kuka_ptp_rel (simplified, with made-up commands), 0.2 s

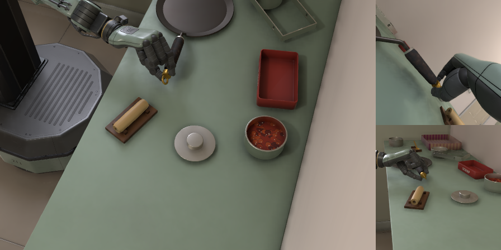R joints 23 -3 106 28 -19 -45, 657 -195 50, 69 -36 -63, 69 7 72, 10, tips 20 35 148, 21 74 150, 8 55 75, -14 51 68. Torso joints 625. Camera 1009 -949 1122, -19 49 -85, 93 36 0

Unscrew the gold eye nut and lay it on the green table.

PTP_REL {A1 1.05, A2 1.76, A3 0.06, A4 -2.41, A5 -3.97, A6 1.83}
GRIP(0.0)
